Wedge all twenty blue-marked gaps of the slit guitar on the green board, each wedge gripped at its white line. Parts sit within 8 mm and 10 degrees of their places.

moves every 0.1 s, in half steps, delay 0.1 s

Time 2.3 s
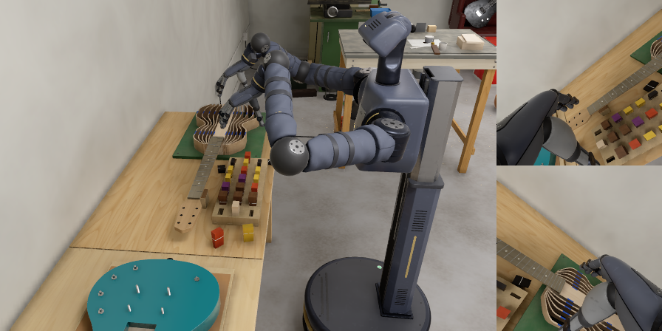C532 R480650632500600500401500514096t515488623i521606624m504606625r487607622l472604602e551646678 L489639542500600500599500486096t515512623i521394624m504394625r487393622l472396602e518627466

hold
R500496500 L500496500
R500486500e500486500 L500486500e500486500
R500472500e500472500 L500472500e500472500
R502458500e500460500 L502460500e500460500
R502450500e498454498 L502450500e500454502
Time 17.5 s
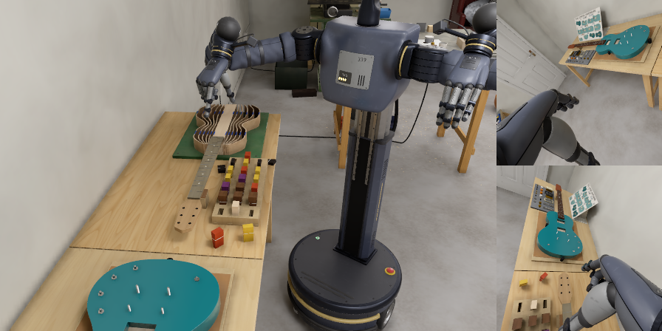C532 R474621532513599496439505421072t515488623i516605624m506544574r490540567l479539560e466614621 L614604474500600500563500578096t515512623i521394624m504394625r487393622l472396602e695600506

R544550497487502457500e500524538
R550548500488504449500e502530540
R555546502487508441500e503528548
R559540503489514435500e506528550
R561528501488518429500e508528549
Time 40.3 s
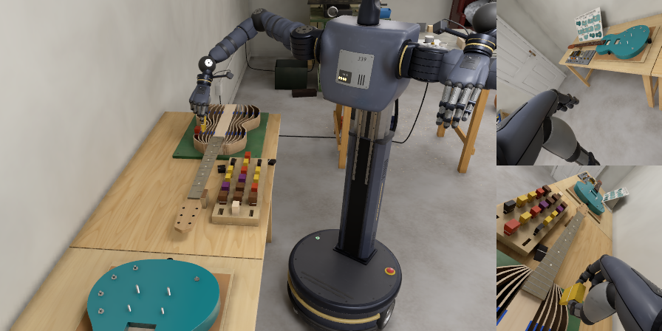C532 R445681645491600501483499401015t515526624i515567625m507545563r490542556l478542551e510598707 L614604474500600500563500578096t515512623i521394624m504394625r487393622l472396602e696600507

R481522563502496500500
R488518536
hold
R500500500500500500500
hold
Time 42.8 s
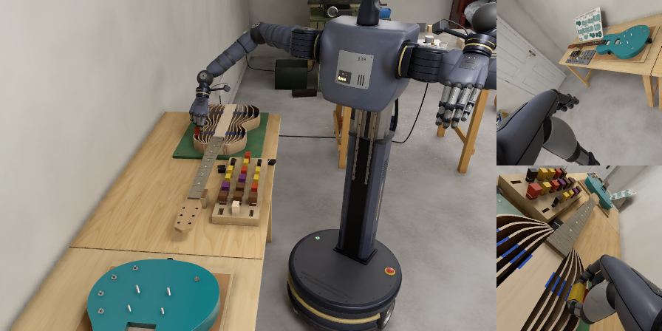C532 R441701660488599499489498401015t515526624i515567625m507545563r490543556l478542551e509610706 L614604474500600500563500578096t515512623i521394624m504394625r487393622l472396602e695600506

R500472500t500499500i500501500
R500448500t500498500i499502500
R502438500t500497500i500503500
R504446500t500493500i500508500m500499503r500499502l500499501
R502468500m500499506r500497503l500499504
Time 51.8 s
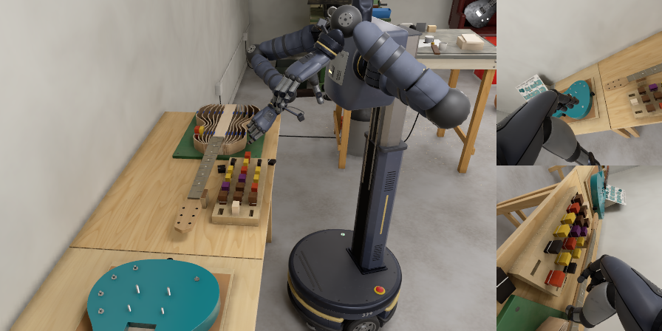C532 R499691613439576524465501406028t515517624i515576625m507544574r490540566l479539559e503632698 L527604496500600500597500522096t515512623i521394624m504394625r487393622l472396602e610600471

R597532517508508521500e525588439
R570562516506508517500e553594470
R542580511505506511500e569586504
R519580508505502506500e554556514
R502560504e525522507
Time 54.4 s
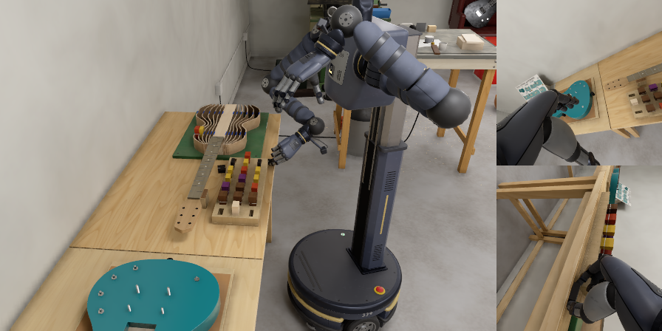C532 R518719616430564532459500409016t515524625i515567626m507544573r490540565l479539559e519662688 L527604496500600500597500522096t515512623i521394624m504394625r487393622l472396602e611600471

Rt501517496i502485496m500500497r500500497
Rm500500497r500500497l501501498
Rm500500497l500500498
Rm500500497r500500497l500500498
R500496500t502516496m500500497l500500498
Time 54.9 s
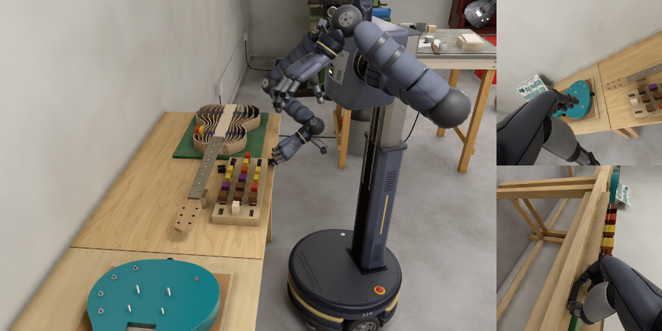C532 R518719616430564532459500409015t515525624i515567625m507544568r490540561l479540555e519662688 L527604496500600500597500522096t515512623i521394624m504394625r487393622l472396602e611600471

R500466500e488490501
R500432500m500500497r500501498l500501498e480480502
R498406500e476476505
R496396498e487484510
R478404486500500496500m500501499r499501499l500501499e489486511
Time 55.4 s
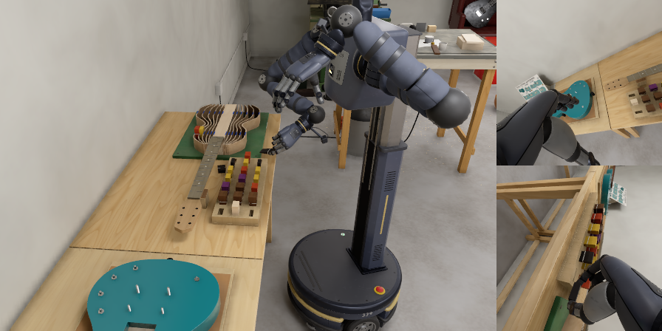C532 R517704616430564531459500409015t515525624i515567625m507544564r491541558l479540552e516658688 L527604496500600500597500522096t515512623i521394624m504394625r487393622l472396602e611600471

R457422473497498488500
R439446463494496479500
R431464459493494471500r500501499l500501499
R427476458490494465500
R427480458488494463500e469444513
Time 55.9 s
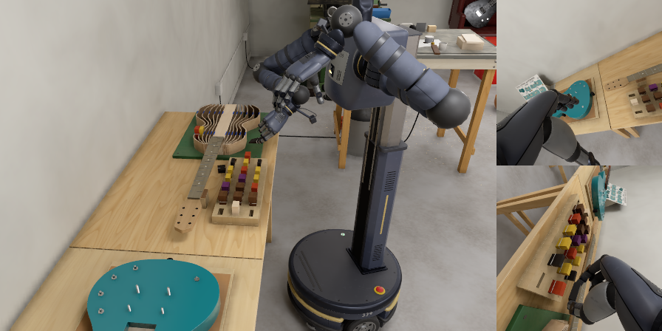C532 R504688607442577526462503407015t515525624i515567625m507545563r490542556l478542551e510650691 L527604496500600500597500522096t515512623i521394624m504394625r487393622l472396602e610600471

R427482458488494463500
R427482460488494463500
R424482464488494463500
R420482471490494463500
R419482493490494463500
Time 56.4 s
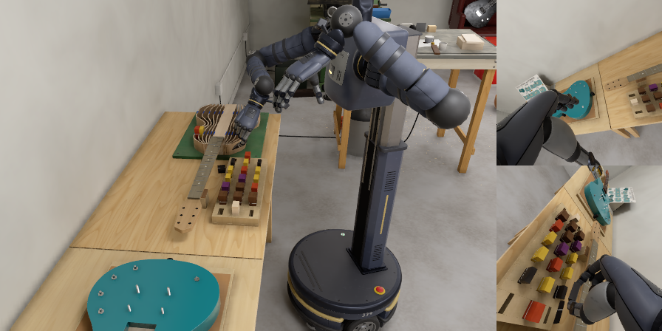C532 R488684597467593517468506405015t515525624i515567625m507545563r490542556l478542551e503637692 L527604496500600500597500522096t515512623i521394624m504394625r487393622l472396602e610600471

R423482517488494463500
R441486549488494463500
R462492573488494463500
R479496583488494463500
R489500586490494463500
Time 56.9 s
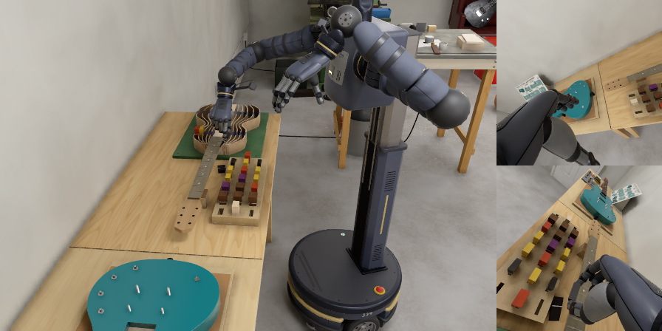C532 R472680604500600506476506403015t515525624i515567625m507545563r490542556l478542551e503629699 L527604496500600500597500522096t515512623i521394624m504394625r487393622l472396602e610600471

R495500585490494463500
R497502583490494461500e522498532
R499502583490492461500e517498524
R499502585490492463500
R499502585490494463500
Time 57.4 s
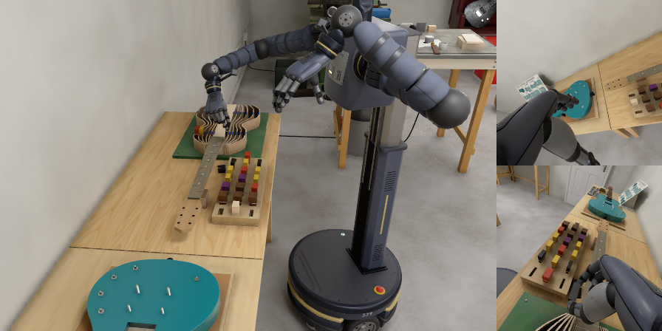C532 R471680628536593497484503401015t515525624i515567625m507545563r490542556l478542551e509629709 L527604496500600500597500522096t515512623i521394624m504394625r487393622l472396602e610600471

R499502585490494465500
R500504593493496477500
R503504598497498490500
R504514588
R504522568502500498500e514494517
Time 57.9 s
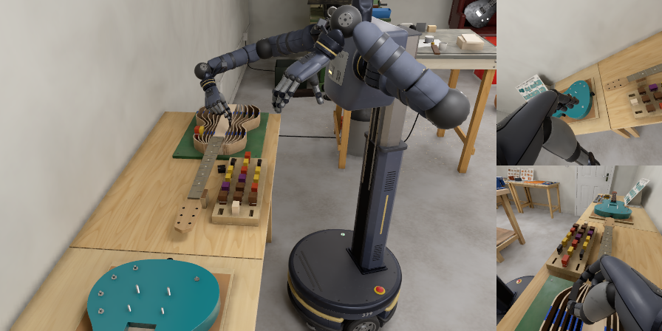C532 R472681652555583492488499401015t515525624i515567625m507545563r490542556l478542551e514630715 L526604496500600500597500522096t515512623i521394624m504394625r487393622l472396602e610601471

R502518536
hold
R500502498
hold
R500502500
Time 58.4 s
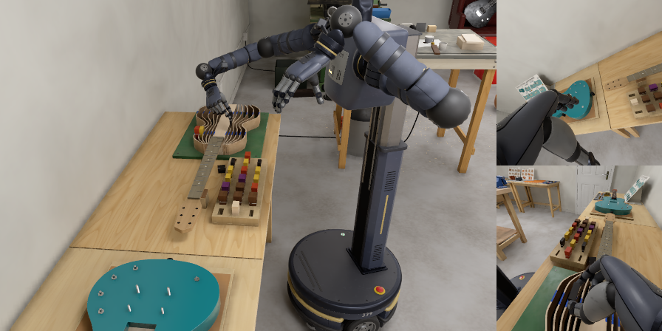C532 R472684659556583493488500401015t515525624i515567625m507545563r490542556l478542551e516629717 L527604496500600500597500522096t515512623i521394624m504394625r487393622l472396602e611600471

R498520500
R496542498
R496554496
R498552498
R500532500
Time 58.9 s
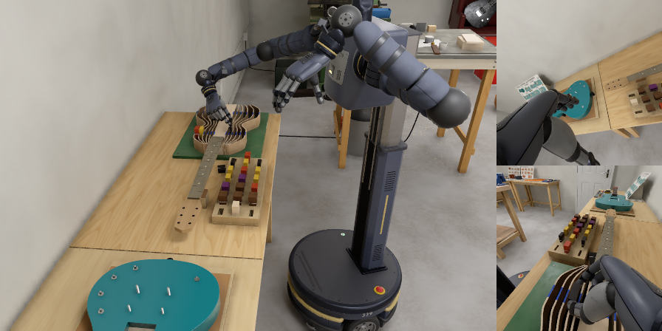C532 R471693659556583493488500401015t515525624i515567625m507545563r490542556l478542551e515632714 L527604496500600500597500522096t515512623i521394624m504394625r487393622l472396602e611600471

R502512500
R502500500
hold
hold
hold
R500500500t503524493i503477492l500500501
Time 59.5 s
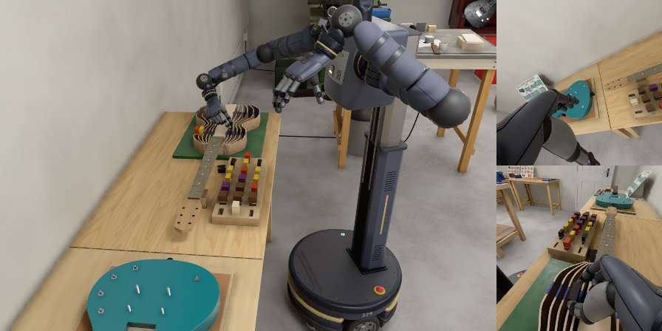C532 R471695659556583493488500401015t515525624i515567625m507545563r490542556l478542551e515634713 L527604496500600500597500522096t515512623i521394624m504394625r487393622l472396602e611600471

R500504500t504532488i505470487r500501500
R500516500i506469487
R500526498t503533488i506468487l501500500
R499528490t503532488
R498526482
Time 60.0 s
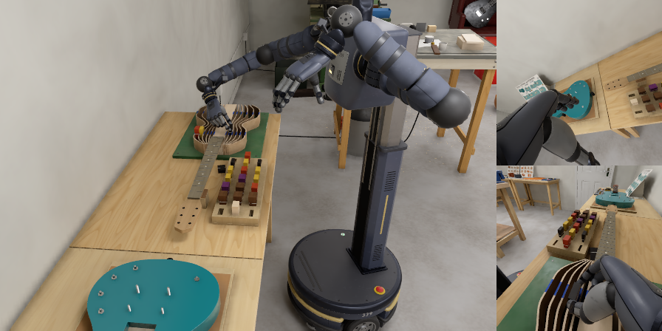C532 R471698658556583493488500401014t516526624i515566625m507545563r490543556l478542551e514636712 L527604496500600500597500522096t515512623i521394624m504394625r487393622l472396602e611600471

R498516484
Ri506471487
Ri505473488
hold
R502506496
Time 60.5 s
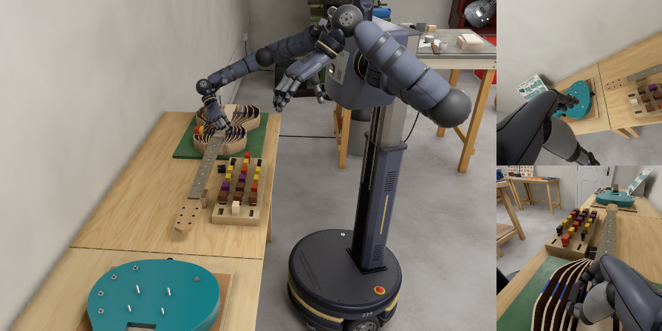C532 R471701657555583493488500401016t517523625i516563625m507545563r490543556l478542551e513637709 L527604496500600500597500522096t515512623i521394624m504394625r487393622l472396602e611600471

R502500500
R502492502
R502492502
Rt503536486
hold
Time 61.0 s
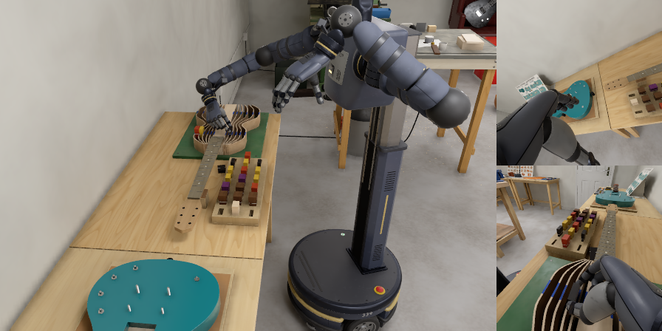C532 R471700657556583493488500401015t516524625i516564625m507545563r490543556l478542551e514637710 L527604496500600500597500522096t515512623i521394624m504394625r487393622l472396602e611600471

hold
R500500502
R500500502t503534487i504470487
R500500502 L500500500
hold
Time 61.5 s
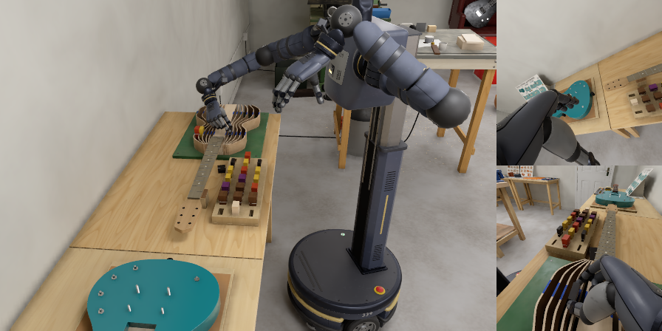C532 R471700657555583493488500401015t516525624i517565625m507545563r490543556l478542551e514637711 L527604496500600500597500522096t515512623i521394624m504394625r487393622l472396602e611600471

hold
R503490508
R503480512
R503476510e502482514
R502482504
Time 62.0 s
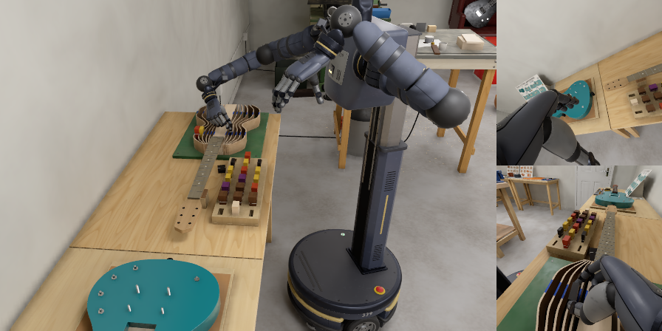C532 R471698658555583493487500401015t515525624i518565625m507545563r490543556l478542551e515636712 L526604496500600500597500522096t515512623i521394624m504394625r487393622l472396602e610600471

R500502500t506534487
R500524496
R499534488
R498528482
R498516486 L502500500
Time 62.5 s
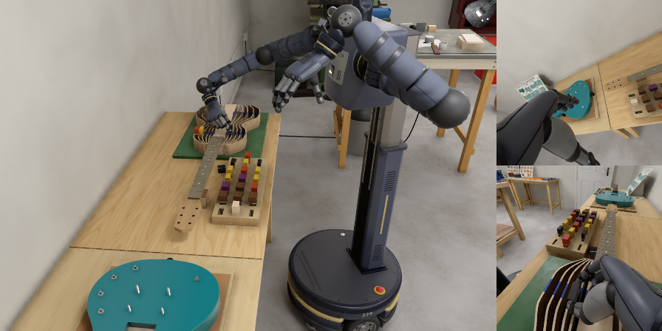C532 R471700657556583493487500401015t517525624i518565625m507545563r490543556l478542551e514636711 L527604496500600500597500522096t515512623i521394624m504394625r487393622l472396602e610600471

R501508494
hold
hold
R502500500
R502492504
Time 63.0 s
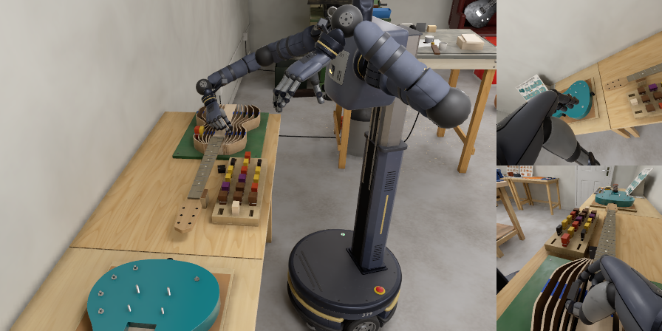C532 R471701657555583493488500401015t518524624i518565625m507545563r490543556l478542551e513637710 L527604496500600500597500522096t515512623i521394624m504394625r487393622l472396602e611600471

R502492504
hold
hold
hold
R501490506
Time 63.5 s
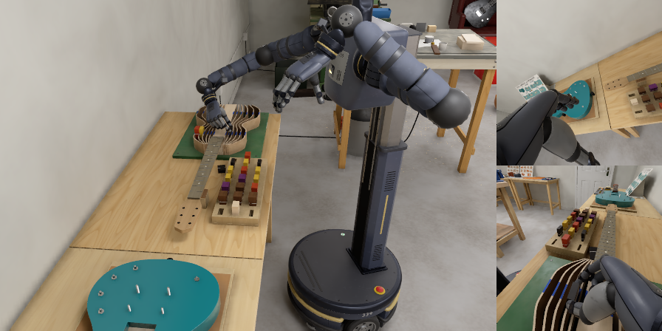C532 R471700657555583493488500401015t517525624i518565625m507545563r490543556l478542551e514636711 L527604496500600500597500522096t515512623i521394624m504394625r487393622l472396602e611600471

R503480510
R503476508
R502482504
R500502500
R500524498
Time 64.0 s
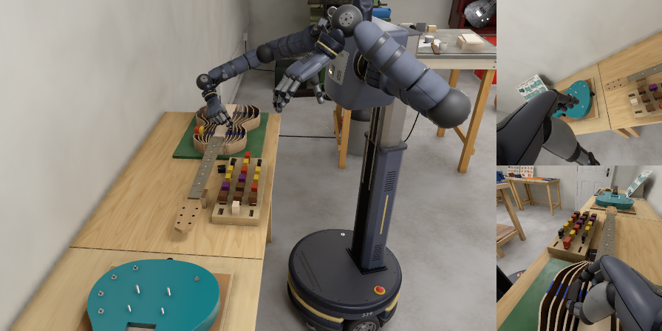C532 R471696659555583493488500401015t517525624i518565625m507545563r490543556l478542551e515634713 L527604496500600500597500522096t515512623i521394624m504394625r487393622l472396602e611600471

R499532488t505534487
R498528482
R500518486
hold
Ri502472488
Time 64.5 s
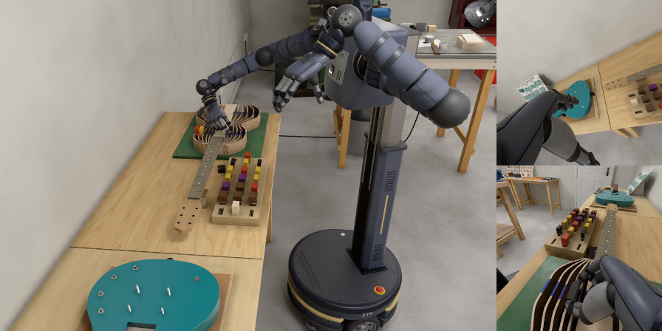C532 R471701657555583493488500401015t519524624i518565625m507545563r490543556l478542551e513637710 L527604496500600500597500522096t515512623i521394624m504394625r487393622l472396602e610600471

hold
R502506498
R500500502500500500500
R500494504
R500494504
hold
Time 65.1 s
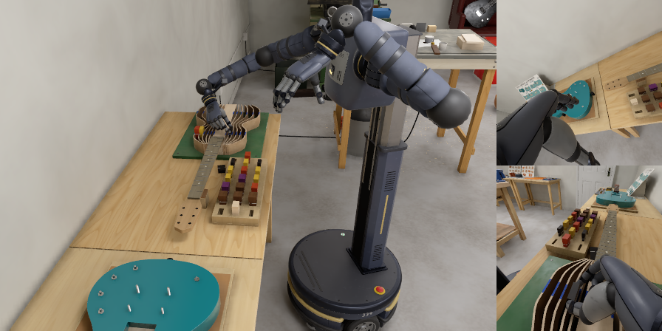C532 R471701657556583494489500401015t518525624i515565625m507545563r490543556l478542551e513637710 L527604496500600500597500522096t515512623i521394624m504394625r487393622l472396602e611600471

hold
hold
Rt503534487 L500500500
hold
R500500498
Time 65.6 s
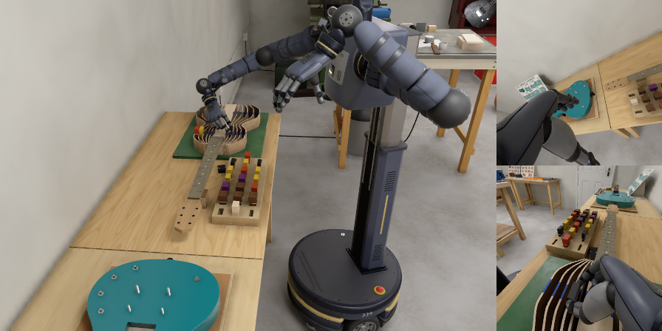C532 R471700657555583493488500401015t518525624i515566625m507545563r490543556l478542551e514637710 L527604496500600500597500522096t515512623i521394624m504394625r487393622l472396602e611600471

R499504494
R501504492
Rt502533487
R500502498
hold
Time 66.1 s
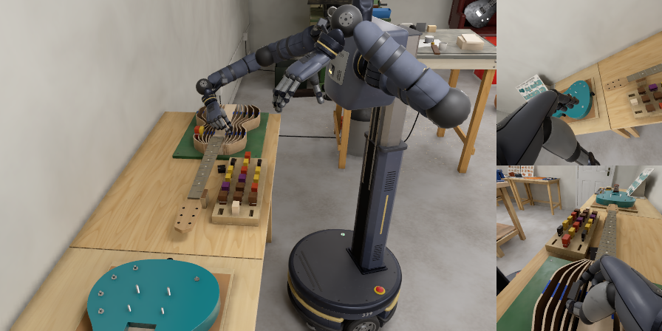C532 R471700656556583494488500401015t518525624i515565625m507545563r490543556l478542551e514637710 L527604496500600500597500522096t515512623i521394624m504394625r487393622l472396602e610600471

hold
R500502500t500518495i502484495
R500500502t500500501i500499500
Rt500498500i500501500
Rt500498500i500503500
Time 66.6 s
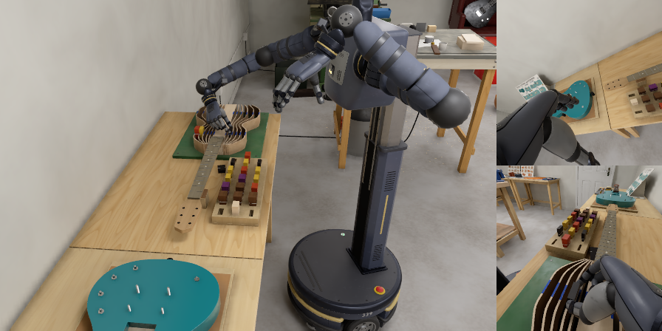C532 R471701657555583493488500401015t518525624i515566625m507545563r490543556l478542551e513637710 L527604496500600500597500522096t515512623i521394624m504394625r487393622l472396602e610600471

R502492502500500504500t500497499i500503500
R502482502501500512500t500494499i500508500m500499503r500499502l500499501e511480525
R504480500502500522500t499494500m500499506r500500504l500498505
R506486499504500532500t498496500r500499504l500499503
R506490499504500538500t498499500i500502500m499500506l501497504
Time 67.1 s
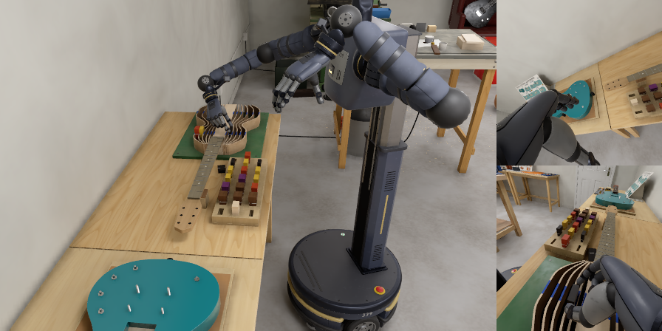C532 R471698657548587494488500401026t517518624i515574625m507544566r490542558l478541553e516634715 L527604496500600500597500522096t515512623i521394624m504394625r487393622l472396602e611600471

R506490499504500538500m499500506r500497504l501498503
R506488499504500538500r500498504
R506490499504500538500r500499505l500500502
R506492499504500538500r500500502
R506492499504500538500r500500502l500500501
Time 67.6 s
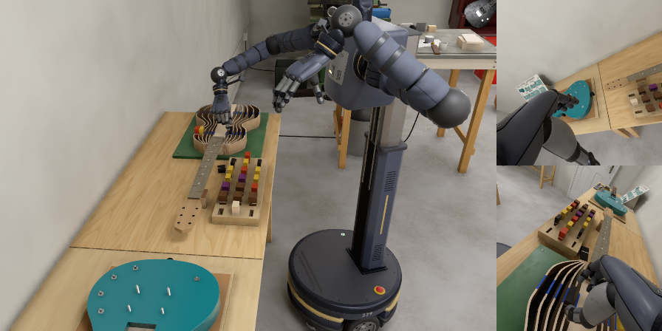C532 R471696657515599499488500401028t515517624i515576625m506544574r490540564l479538558e525628726 L527604496500600500597500522096t515512623i521394624m504394625r487393622l472396602e611600471

R508492499504500538500l500500501
R508494499504500538500
R510494501504500536500
R510494501504500536500
R510496499504500538500
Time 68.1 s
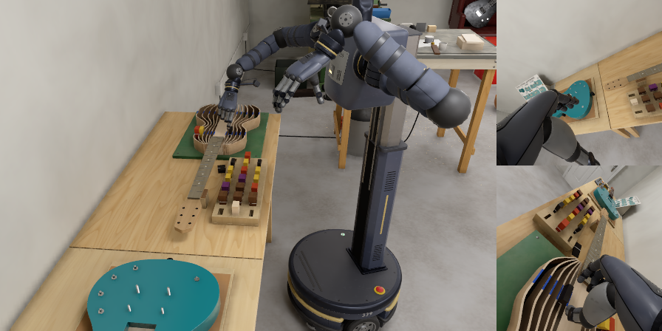C532 R472694657484599502488500401028t515517624i515576625m506544574r490540566l478538559e534622733 L527604496500600500597500522096t515512623i521394624m504394625r487393622l472396602e611600471

R512498497504500536500
R510500497502500522500
hold
R498500500
hold
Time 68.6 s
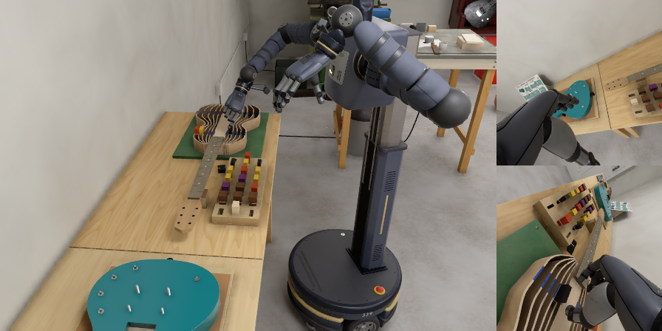C532 R473693656458591505488500401028t515517624i515576625m506544574r490540566l478538559e539619736 L527604496500600500597500522096t515512623i521394624m504394625r487393622l472396602e611600471

hold
hold
R500516500510500499500
R500534500516500498500
R500538500512500499500
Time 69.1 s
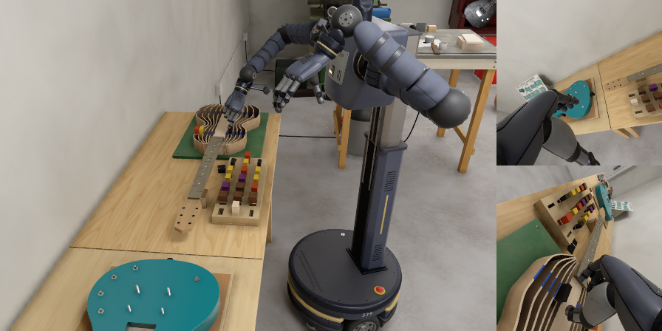C532 R473694657458591508488503401028t515517624i515576625m506544574r490540566l478538559e538620736 L527604496500600500597500522096t515512623i521394624m504394625r487393622l472396602e611600471

R500532502
R500518502
R500506500
hold
Rt500504500i500496500
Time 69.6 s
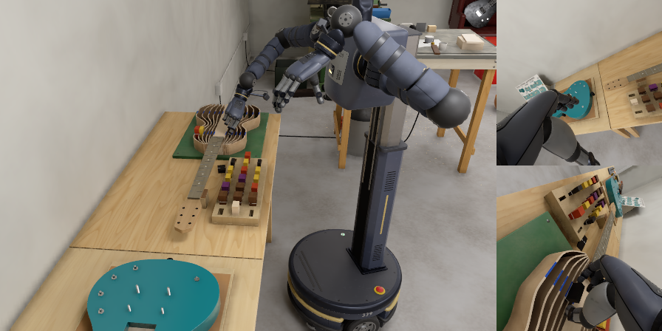C532 R473701657459590512488508401028t515517624i515576625m506544574r490540566l478538559e537624734 L527604496500600500597500522096t515512623i521394624m504394625r487393622l472396602e611600471

Rt500512500i500488500
R500500500i500488500
Rt500511500i501489500
Rt500501500i501495499
Rt501509497i502487496m500500498r500501498l501501499
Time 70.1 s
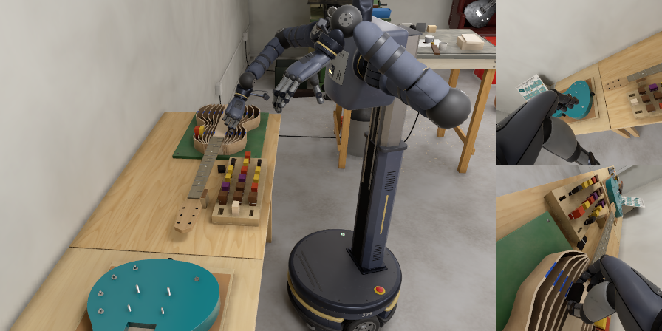C532 R473701657459590512488508401016t515525625i515568626m506544574r490540566l478538559e537624734 L527604496500600500597500522096t515512623i521394624m504394625r487393622l472396602e611600471

Rt502517495i503480493m500500497r500500497l501501497
Rt502521494i503479493
Rt502523493i503479493m500500497r500500497
Rm500500497r500500497l500500498
Rm500500497l500500498
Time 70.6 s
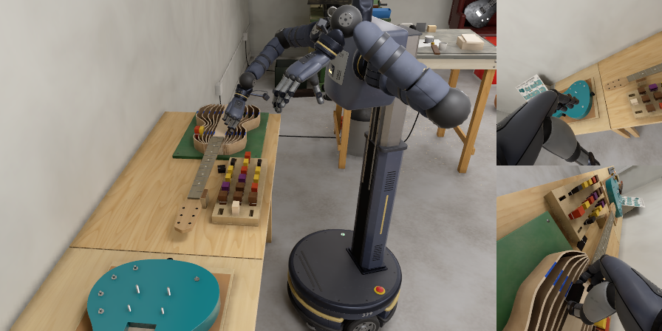C532 R473701657459590512488508401015t516525624i515566625m506544571r490540563l479539556e537624734 L527604496500600500597500522096t515512623i521394624m504394625r487393622l472396602e611600471

Rt501521494m500500497r500500497l500501498
hold
Rm500500497r500500497l500501498
hold
Rm500500497r500501498l500501498
hold
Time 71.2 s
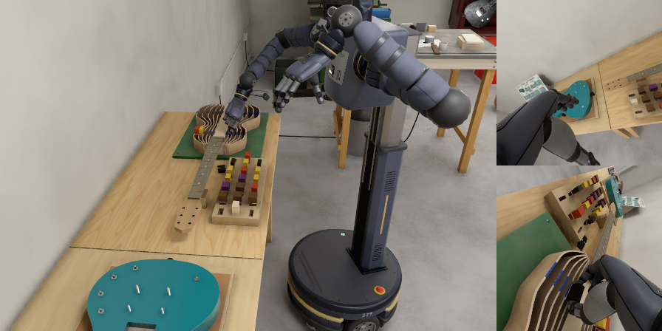C532 R473701657459590512488508401015t515525624i515566625m506544565r491540558l479541552e537624734 L527604496500600500597500522096t515512623i521394624m504394625r487393622l472396602e611600471

Rt502525492i504475491m500501498l500501499
R500504500t503531489i505470488r499501499
R500506500t504532488i506469487
R500506500t503532488r499501499
R502506500r500501499
hold
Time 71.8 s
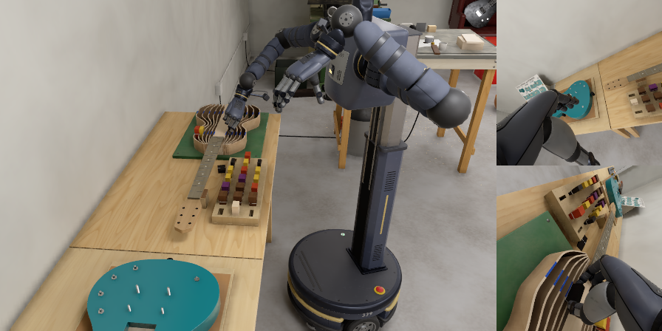C532 R473701657459590512488508401015t515525624i515566625m506545563r490542557l478542551e537624734 L527604496500600500597500522096t515512623i521394624m504394625r487393622l472396602e611600471

hold
R500498502
R500492502
hold
hold
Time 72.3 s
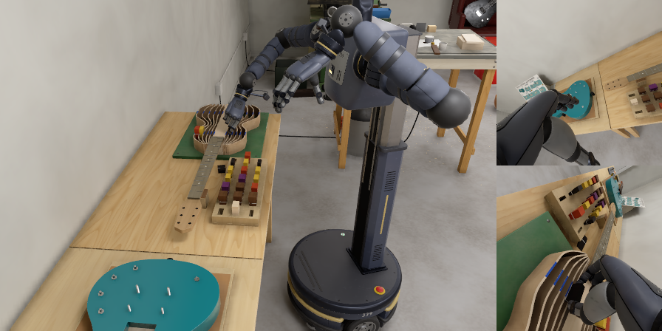C532 R473701657459590512488508401015t515526624i515566625m506545563r490542556l478542551e537624734 L527604496500600500597500522096t515512623i521394624m504394625r487393622l472396602e611600471

hold
R500498500
hold
R500498500
hold
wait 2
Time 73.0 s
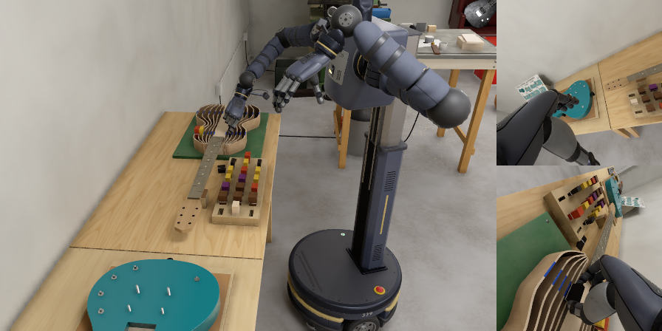C532 R473700657459590512488508401015t515526624i515566625m506545563r490542556l478542551e537624734 L527604496500600500597500522096t515512623i521394624m504394625r487393622l472396602e611600471

R500488504
R501478508
R501476506
R502482502
R502504500
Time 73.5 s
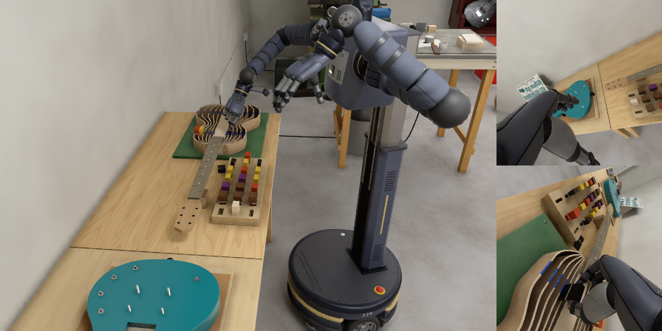C532 R473696658459590512488508401015t515526624i515566625m506545563r490542556l478542551e538622735 L527604496500600500597500522096t515512623i521394624m504394625r487393622l472396602e611600471

R500524498
R499532488e485514490
R498528482
R498514486
R499506494
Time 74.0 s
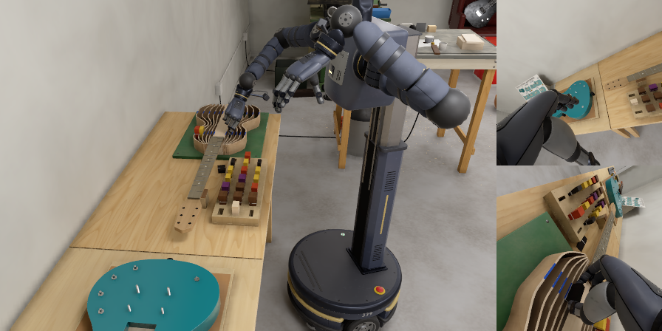C532 R473701656459590512488508401015t515526624i515566625m506545563r490542556l478542551e536624734 L527604496500600500597500522096t515512623i521394624m504394625r487393622l472396602e610600471

hold
hold
R500496500
R500490502
hold
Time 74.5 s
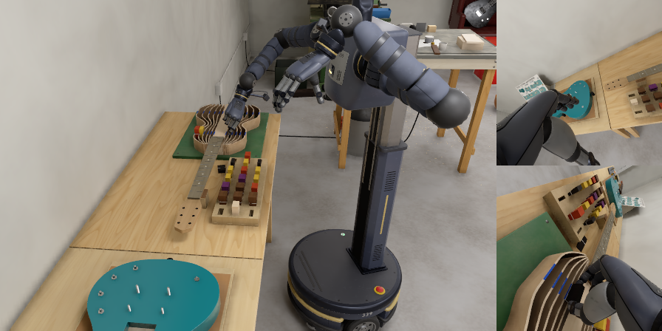C532 R473701656459590512488508401015t515525624i515566625m506545563r490542556l478542551e535624734 L527604496500600500597500522096t515512623i521394624m504394625r487393622l472396602e610600471

hold
hold
hold
hold
Rt505533488
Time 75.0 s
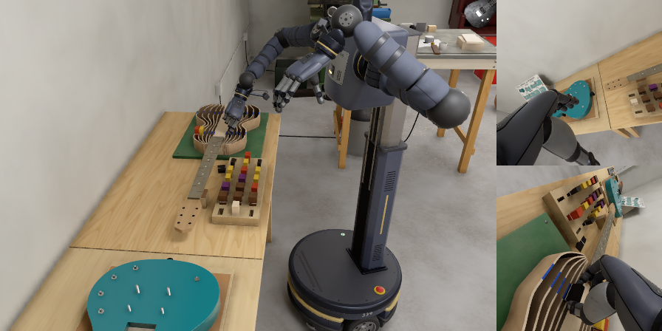C532 R473700656459590512488508401015t515525624i515566625m506545563r490542556l478542551e535624734 L527604496500600500597500522096t515512623i521394624m504394625r487393622l472396602e610600471

hold
hold
hold
R501490510
R504480516
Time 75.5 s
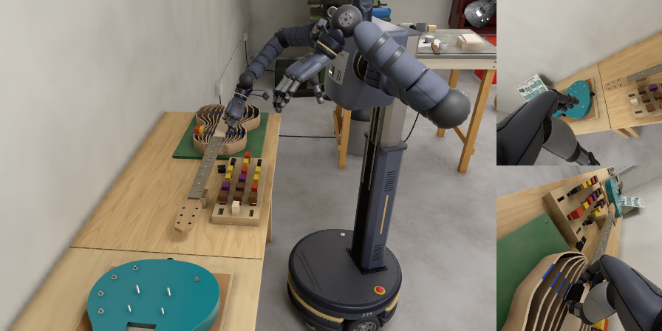C532 R473700656459590512488508401015t516525624i515566625m506545563r490542556l478542551e536624734 L527604496500600500597500522096t515512623i521394624m504394625r487393622l472396602e610600471

R503476512
R500482504
R500502500t502533487
R500524498
R499534490
